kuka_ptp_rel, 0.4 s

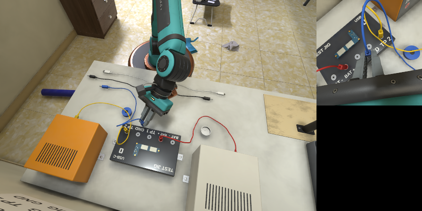R joints -18 6 106 -41 46 -110, 791 126 91, 56 -31 -77, -49 -87 0, 11. Camera 998 235 607, -48 -13 -87, -25 97 -1

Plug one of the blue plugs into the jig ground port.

PTP_REL {A1 1.18, A2 1.67, A3 -1.03, A4 -0.69, A5 -1.18, A6 -0.25}
GRIP(0.0)
